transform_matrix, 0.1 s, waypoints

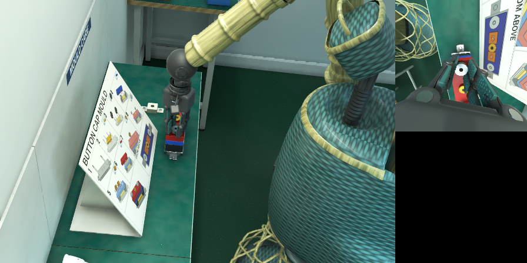R 517 56 105, 0 0 -100, 100 0 0, 23. Camera 86 1070 1099, 25 -70 -67, -90 -42 10
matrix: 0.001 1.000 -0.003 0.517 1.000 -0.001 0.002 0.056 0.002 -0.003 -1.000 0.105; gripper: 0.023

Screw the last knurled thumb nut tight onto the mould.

matrix: -0.241 0.971 -0.004 0.517 0.971 0.241 0.001 0.056 0.002 -0.003 -1.000 0.105; gripper: 0.036
